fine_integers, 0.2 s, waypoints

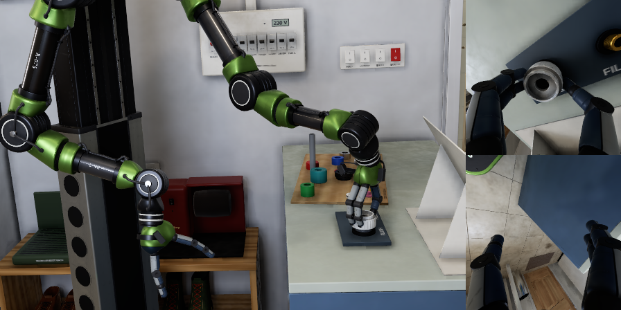R 295 -145 834, 47 28 -83, 42 76 50, 126, tips 0 -75 146, 12 74 147, -12 74 147. L 633 158 929, -4 -18 -98, 13 97 -19, 53, tips 0 36 145, 12 -33 146, -12 -34 146. Base. Camera 1227 -1220 1500, -56 79 -26, 82 57 -5
29541,-14522,83424,7701,25713,5978,12610,0,-7488,14558,1151,7368,14672,-1152,7369,14672,63342,15759,92892,-2091,-30951,2875,5267,0,3619,14504,1151,-3343,14624,-1152,-3373,14601,0,0,0

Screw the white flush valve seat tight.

29550,-14543,83414,7706,25716,5986,12610,0,-7483,14560,1152,7361,14675,-1151,7361,14675,63513,15715,92907,-12040,-28147,2583,3808,0,2220,14220,1152,-2432,14458,-1151,-2478,14442,-1,-7,-1
